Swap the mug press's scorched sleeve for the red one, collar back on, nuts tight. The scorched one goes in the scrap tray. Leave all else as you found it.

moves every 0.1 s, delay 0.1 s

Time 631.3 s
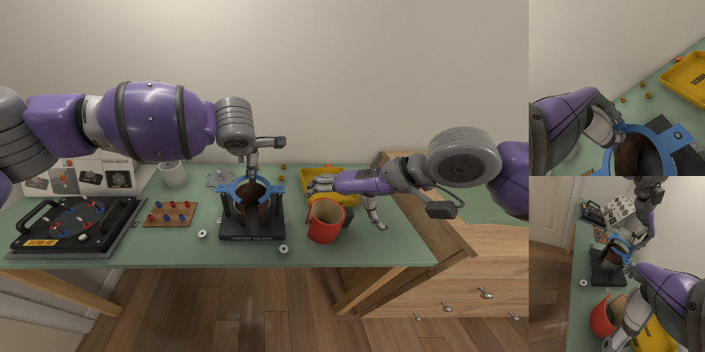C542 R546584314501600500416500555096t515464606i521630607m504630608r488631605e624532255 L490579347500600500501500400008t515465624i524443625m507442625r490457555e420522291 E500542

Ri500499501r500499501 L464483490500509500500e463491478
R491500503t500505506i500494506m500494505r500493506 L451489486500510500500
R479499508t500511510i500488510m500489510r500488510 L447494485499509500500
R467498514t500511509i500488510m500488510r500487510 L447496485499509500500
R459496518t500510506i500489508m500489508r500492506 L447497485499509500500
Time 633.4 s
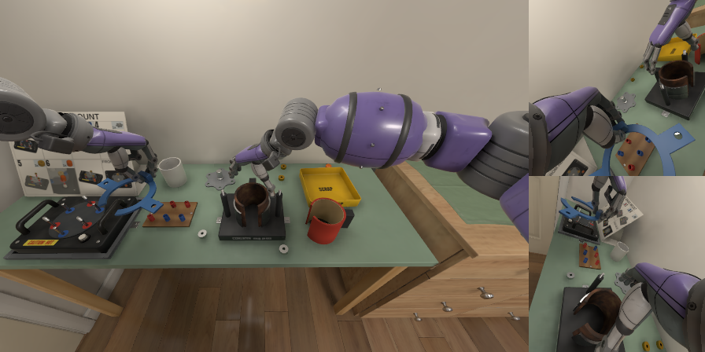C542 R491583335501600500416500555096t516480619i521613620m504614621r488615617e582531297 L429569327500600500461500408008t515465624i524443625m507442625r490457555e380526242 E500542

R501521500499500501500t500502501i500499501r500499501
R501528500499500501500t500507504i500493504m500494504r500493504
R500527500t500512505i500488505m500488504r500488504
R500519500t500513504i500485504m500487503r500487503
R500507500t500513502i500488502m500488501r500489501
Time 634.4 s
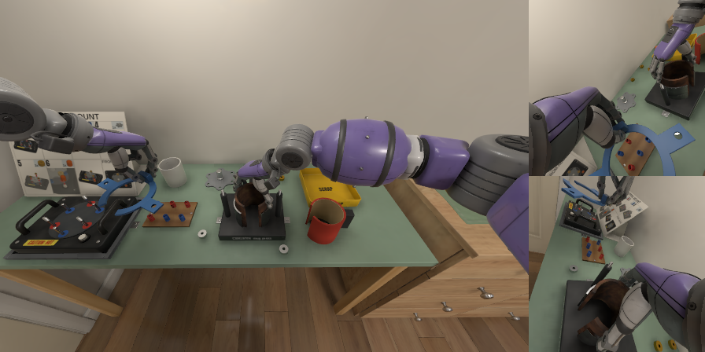C542 R491595335499600500416500555094t515490622i521601625m504597625r487594622e582539296 L429569327500600500461500408008t515465624i524443625m507442625r490457555e380526242 E500542

Rt503558495i499462499m500482499
Rt504558494i499462498m500481499r500499500
Rt503554496i499463499
Rt503548497i499466499m500483499
R500494500t502542499i499469500m500484499
R500484500t502540500i499470501e500489501
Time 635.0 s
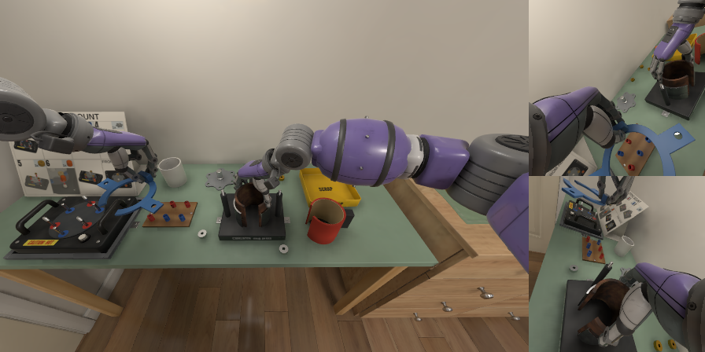C542 R492595335500600499416500554090t515493624i521599625m504597625r487592622e582538296 L429569327500600500461500408008t515465624i524443625m507442625r490457555e380526242 E500542

R499472500t502538501i500470501m500484500e501482501
R500464500t501536501i500471501m500485500
R500458500500501500500t501535501i500472501m500486500
R500456500500503500500
R502454501500507500500t501535501i499473501
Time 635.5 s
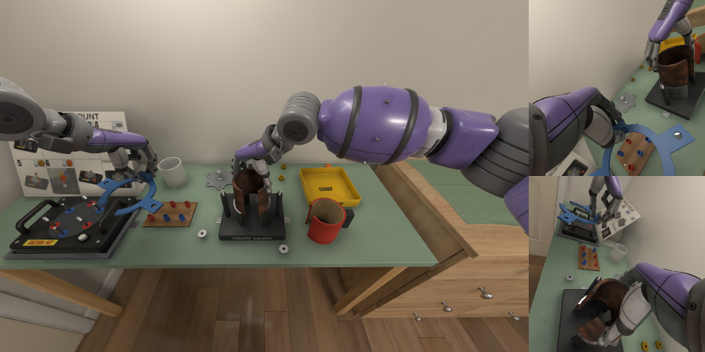C542 R492576335499600500417500556090t515493623i521599625m504597625r487592622e583528296 L429569327500600500461500408008t515465624i524443625m507442625r490457555e380526242 E500542

R507451503500511500500e501470497
R521463509500514500500t501533501i500474501
R537484517500514500500
R549498524500514500500t500532502m500487500
R551503525500513500500
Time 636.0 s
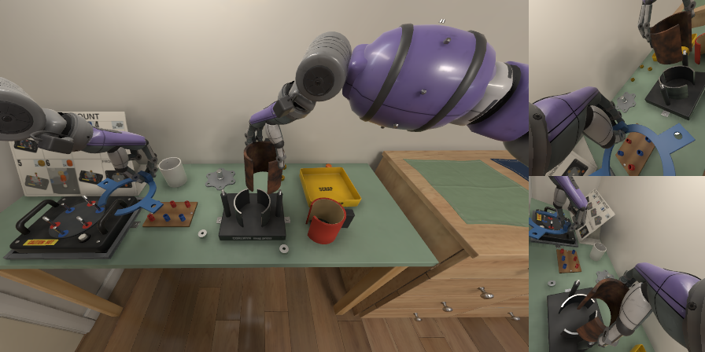C542 R506562342499600499433500574090t515493623i521598625m504597625r487592622e590521292 L429569327500600500461500408008t515465624i524443625m507442625r490457555e380526242 E500542

R550503525500513500500e523504485
R551503525500513500500e520503486
R551504524500513500500e517501487
R551504524500513499500i499476502m500488500
R550503524501513499500
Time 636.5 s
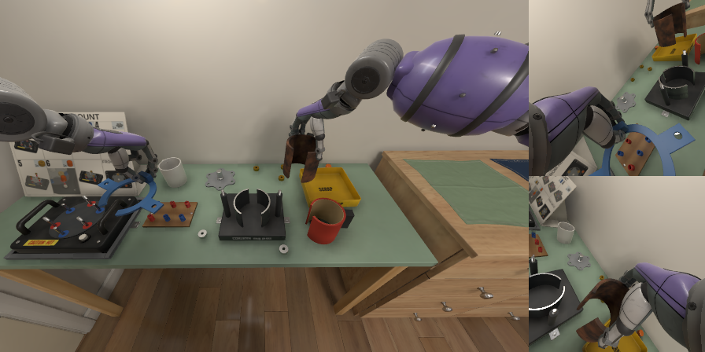C542 R532564356499600499453500588090t515492623i521598625m504596625r487592622e600523285 L429570327500600500461500408008t515465624i524443625m507442625r490457555e380526242 E500542

R551504524501513500500t501532502
R547508523501513500500
R545517522500515499500t502535502i499474501
R533531516500515499500e503510498
R519544509500515500500e501513500
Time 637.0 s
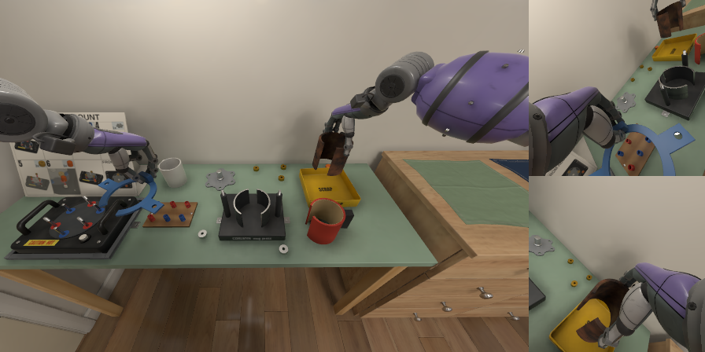C542 R556572369499600500477500597090t515492623i521598625m504596625r487592622e604527283 L429569327499600500461500408008t515465624i524443625m507442625r490457555e380526242 E500542

R507546503501513500500e499515502
R501538501501510500500e498513502
R499526500500506500500
R499510500
hold
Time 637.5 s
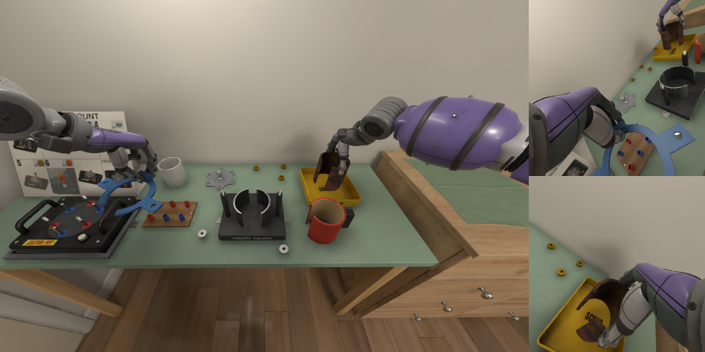C542 R558589370499600500493500600090t515492623i521598625m504596626r487592622e603532283 L429569327499600500461500408008t515465624i524443625m507442625r490457555e380526242 E500542

hold
hold
R500501500
R500514500
R500528500t501526503i500481502m500491500
R500530499t500509502i500494501m500497500
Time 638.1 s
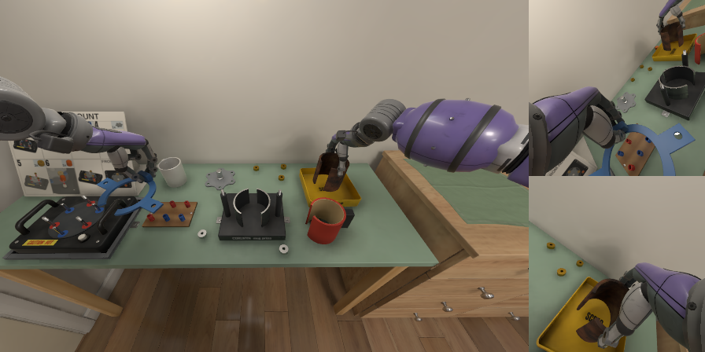C542 R558593370499600500492500600090t515491623i521598625m504596626r487592622e603535284 L429569327500600500461500408008t515465624i524443625m507442625r490457555e380526242 E500542

R500524499t500499500i500501500m500501500r500501500
R500512500t500499500i500501500r500502500
Rt500499500i500502500m500502500r500503500
Rt500499500i500502500m500502500r500503500
Rt500497500i500504500m500506500r500507500
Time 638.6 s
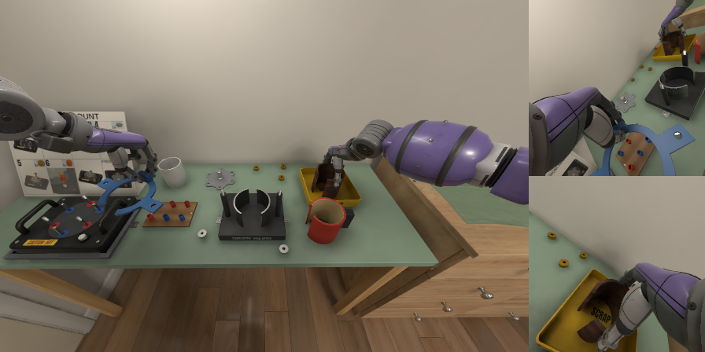C542 R558601370499600500492500600096t515487622i521602625m504598626r487595622e602538284 L429569327500600500461500408008t515465624i524443625m507442625r490457555e380526242 E500542

Rt500494497i500509497m500511498r500516498
Rt500490495i500514494m500514496r500518496
Rt500491495i500512494
Rt500494495i500510493
Rt500500499i500504497m500502499
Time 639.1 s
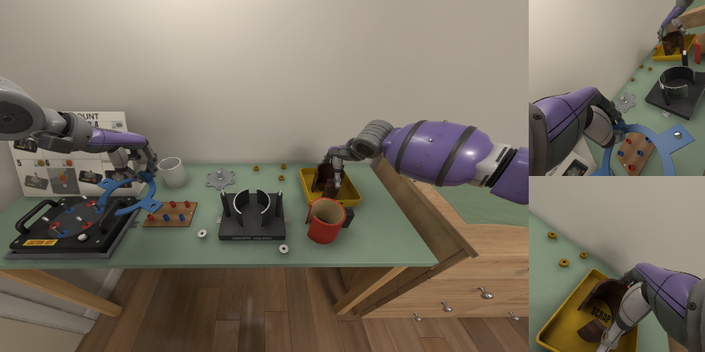C542 R558601370499600500492500600096t515476617i521615620m504613622r487614618e602538284 L429569327499600500461500408008t515465624i524443625m507442625r490457555e380526242 E500542

Rt500503501i500498500
Rt501504502
R500492500
R500478500500501500500t500502501
R499468494500504500500e505483497 Lt503483494m499507497
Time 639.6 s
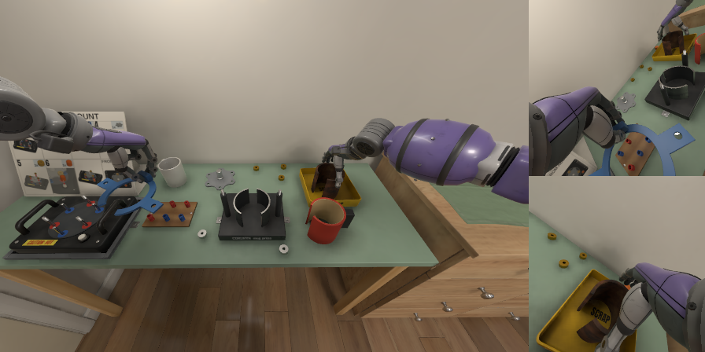C542 R558597369499600500493500600096t516480619i521613620m504614621r487614618e603537284 L429569327499600500461500408008t515465624i524443625m507442625r490457555e380526242 E500542

R496468485500510500500
R491477472500515499500
R487490459500517500500
R485498452500517500500
R484500449499517500500e504498495
